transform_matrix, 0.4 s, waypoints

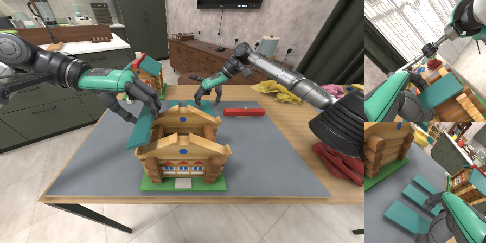R 654 -115 65, 0 0 -100, 0 100 0, 57, tips 15 11 124, 24 83 125, 7 83 125, -10 40 66, -22 39 59. L 422 91 188, 0 -46 -89, 0 89 -46, 42, tips 15 -17 124, 24 -75 125, 6 -75 125, -10 -43 56, -22 -41 51. Base. Head 0 29. Camera 198 0 377, 73 0 -68, 0 -100 0
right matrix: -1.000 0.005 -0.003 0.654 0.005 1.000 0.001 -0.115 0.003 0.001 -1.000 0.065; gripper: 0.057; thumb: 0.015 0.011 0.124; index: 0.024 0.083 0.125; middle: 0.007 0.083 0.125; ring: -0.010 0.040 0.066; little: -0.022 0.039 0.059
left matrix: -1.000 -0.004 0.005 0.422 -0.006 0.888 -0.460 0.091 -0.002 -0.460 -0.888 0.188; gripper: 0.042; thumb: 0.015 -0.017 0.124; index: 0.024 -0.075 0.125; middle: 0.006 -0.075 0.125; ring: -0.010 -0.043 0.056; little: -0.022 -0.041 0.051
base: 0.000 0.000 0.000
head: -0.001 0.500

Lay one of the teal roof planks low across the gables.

right matrix: -1.000 0.005 -0.002 0.655 0.005 1.000 0.000 -0.115 0.002 0.000 -1.000 0.064; ring: -0.010 0.041 0.065; little: -0.021 0.039 0.060
left matrix: -1.000 -0.007 -0.004 0.406 -0.004 0.871 -0.492 0.083 0.007 -0.491 -0.871 0.178; gripper: 0.028; thumb: 0.016 -0.031 0.122; index: 0.023 -0.068 0.124; middle: 0.006 -0.068 0.124; little: -0.021 -0.041 0.052
head: -0.004 0.501
